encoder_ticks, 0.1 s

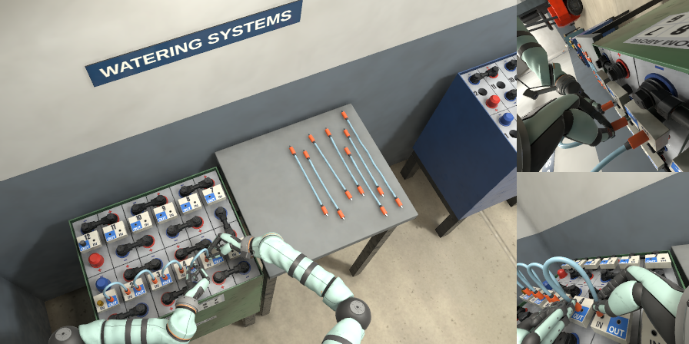R joints 62 54 -59 88 133 -38 28, 549 -67 939, -34 81 -48, 94 34 -10, 0, tips 10 33 105, 13 48 107, 6 38 52. L joints 67 33 -77 116 14 -90 36, 518 -11 938, 90 29 -32, -31 95 -2, 0, tips 14 -32 105, 14 -48 106, 6 -38 52. Torso joints 230. Base. Camera 97 -117 2394, 43 -8 -90, -15 -99 2
2750,2664,1376,3046,3564,1619,2372,0,10,33,105,13,48,107,6,38,52,2816,2418,1170,3368,2205,1026,2462,0,14,-32,105,14,-48,106,6,-38,52,230,0,0,2048

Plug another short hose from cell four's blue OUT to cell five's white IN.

2744,2656,1378,3038,3564,1618,2364,0,15,58,93,19,20,94,6,38,52,2810,2416,1165,3360,2194,1033,2464,0,15,-55,94,17,-25,95,6,-38,52,230,0,0,2048
